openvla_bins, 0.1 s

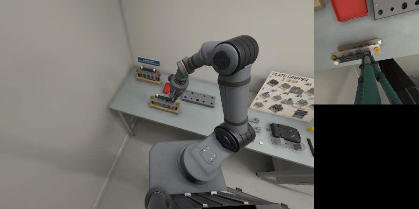R 111 -41 812, -7 45 89, 97 -16 16, 15. Camera 825, 0 -54 -84

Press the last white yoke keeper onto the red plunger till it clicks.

128 128 128 128 128 128 16
